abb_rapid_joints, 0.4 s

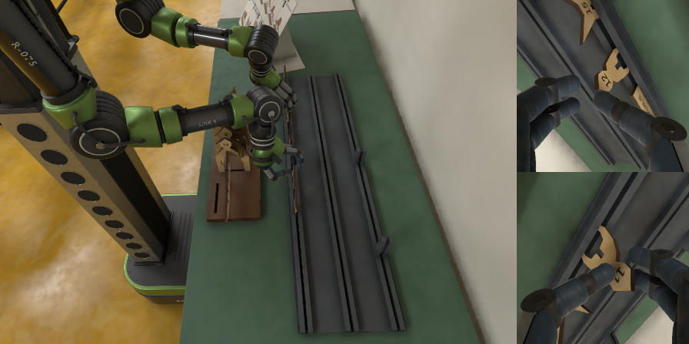R joints -21 -1 84 -16 -94 -13, 483 -112 74, 47 9 -88, 67 61 42, 12, tips 0 2 140, 12 31 147, -12 31 147. L joints -19 -2 91 -16 -99 -15, 480 126 104, 46 -8 -88, -69 59 -41, 12, tips 0 0 141, 12 -28 147, -12 -28 147. Torso joints 817. Base. Camera 451 -653 810, -6 59 -80, 100 0 -7
T_ROB_R: MoveAbsJ [-21.0,-0.7,83.9,-16.0,-94.0,-13.1], vmax, fine, tool0;
T_ROB_R: g_MoveTo 11.6;
T_ROB_R: Set_thumb [0.0,2.3,139.8];
T_ROB_R: Set_index [11.5,31.0,147.0];
T_ROB_R: Set_middle [-11.5,31.0,146.8];
T_ROB_L: MoveAbsJ [-19.3,-2.3,90.8,-16.2,-99.5,-14.9], vmax, fine, tool0;
T_ROB_L: g_MoveTo 11.5;
T_ROB_L: Set_thumb [0.0,0.3,141.2];
T_ROB_L: Set_index [11.5,-28.4,146.8];
T_ROB_L: Set_middle [-11.5,-28.1,146.9];
Set_torso [816.8];
Set_base [0.0,0.0,0.0];

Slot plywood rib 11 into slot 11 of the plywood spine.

T_ROB_R: MoveAbsJ [-21.0,-0.6,83.7,-16.0,-93.9,-13.1], vmax, fine, tool0;
T_ROB_R: g_MoveTo 1.6;
T_ROB_R: Set_thumb [0.0,10.3,133.8];
T_ROB_R: Set_index [11.5,33.0,147.0];
T_ROB_R: Set_middle [-11.5,23.0,148.3];
T_ROB_L: g_MoveTo 11.0;
T_ROB_L: Set_thumb [0.0,0.5,141.3];
T_ROB_L: Set_index [11.5,-28.8,147.0];
T_ROB_L: Set_middle [-11.5,-27.8,146.9];
Set_base [0.0,-0.1,0.0];
